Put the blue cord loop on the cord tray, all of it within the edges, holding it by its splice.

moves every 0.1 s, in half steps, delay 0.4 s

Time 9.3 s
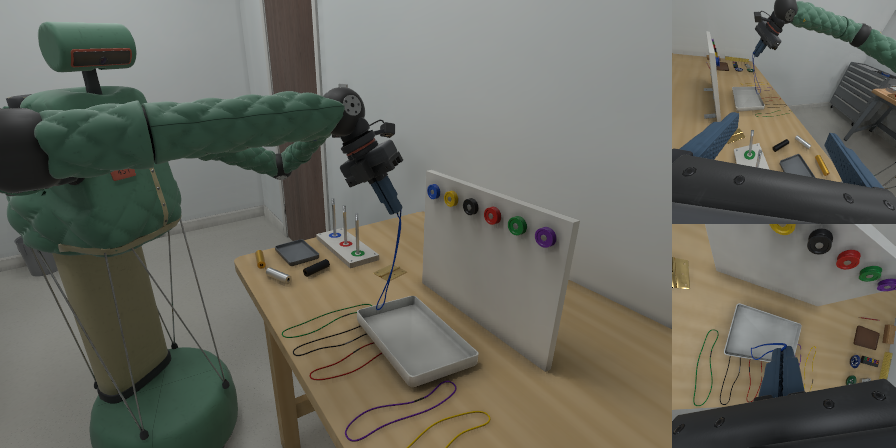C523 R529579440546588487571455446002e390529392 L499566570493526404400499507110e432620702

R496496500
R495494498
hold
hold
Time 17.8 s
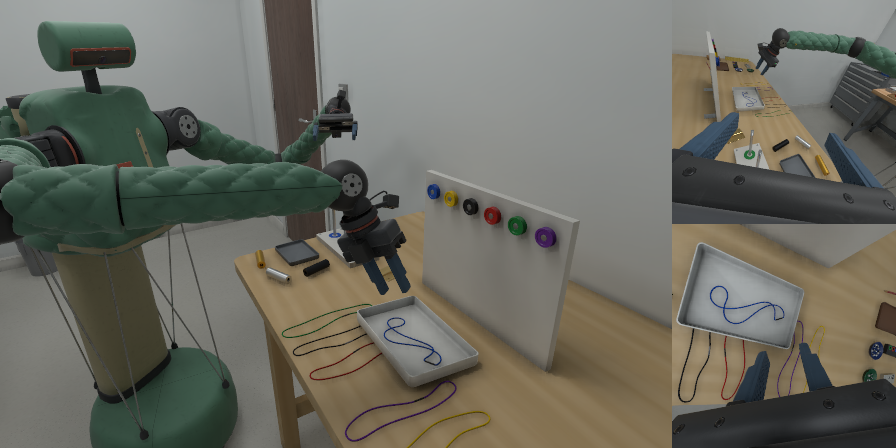C523 R525607413541591488573460445039e382544383 L499566570493526404400499507110e432620702

hold
hold
hold
hold
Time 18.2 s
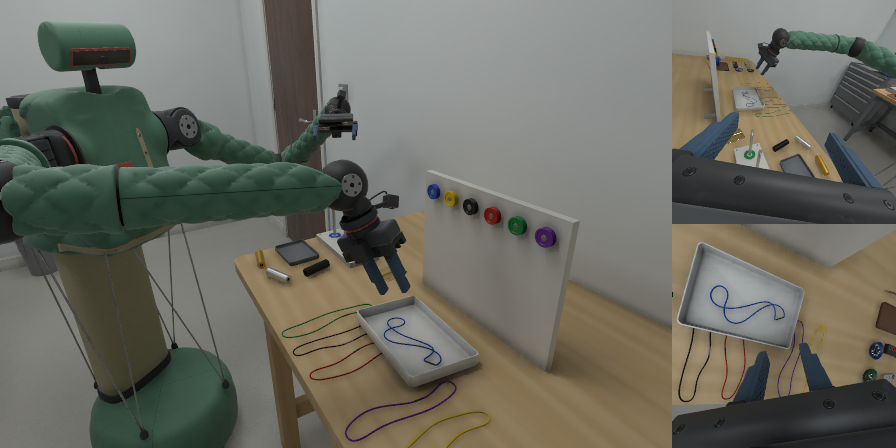C523 R525607413540591488573460445039e381544383 L499566570493526404400499507110e432620702

hold
hold
hold
hold
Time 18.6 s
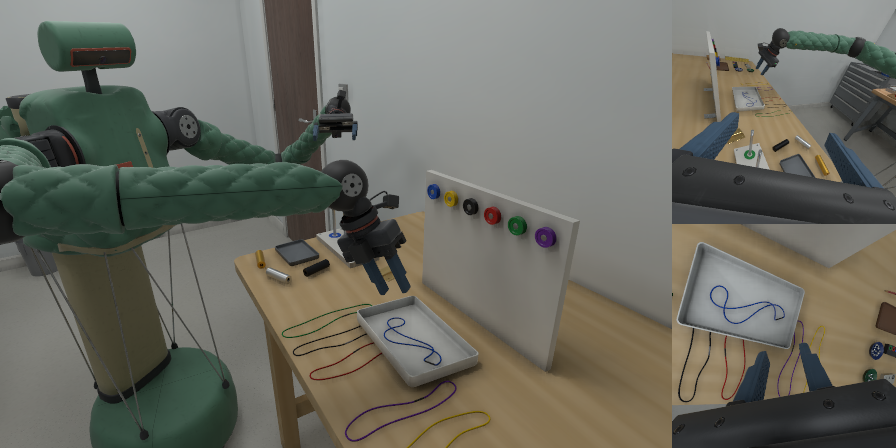C523 R525607413540591488573460445039e381544383 L499566570493526404400499507110e432620702

hold
hold
hold
hold
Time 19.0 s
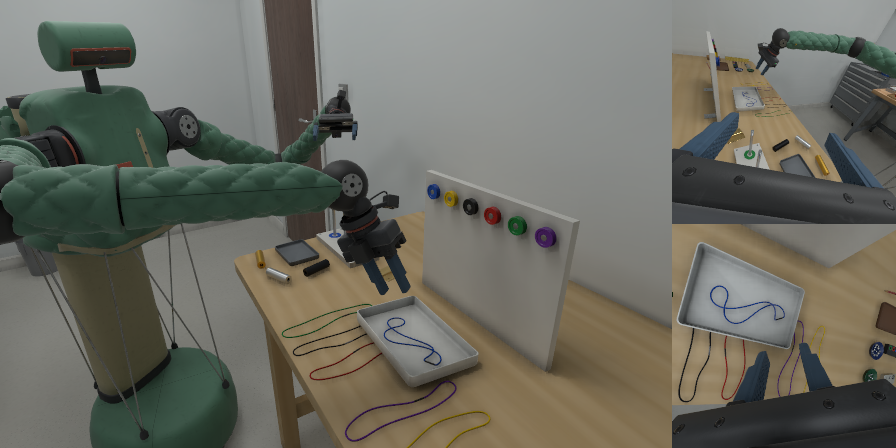C523 R525607413540591488573460445039e382544383 L499566570493526404400499507110e432620702

done
